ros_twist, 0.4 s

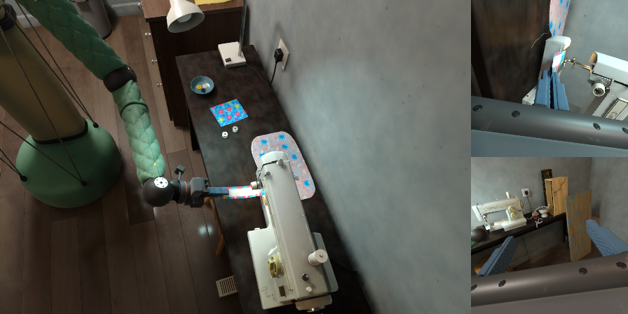R 844 -30 368, 54 84 -7, 84 -53 13, 110. L 699 726 82, 11 92 -37, 4 36 93, 2. Camera 1024 606 965, -44 19 -88, 28 96 7

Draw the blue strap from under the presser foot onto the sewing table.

right_twist: {linear: {x: 0.000, y: 0.000, z: 0.000}, angular: {x: 0.00, y: 0.00, z: 0.00}}
right_gripper: {position: 0.110}
left_twist: {linear: {x: -0.066, y: -0.074, z: 0.141}, angular: {x: -0.26, y: 0.04, z: 0.07}}
left_gripper: {position: 0.000}
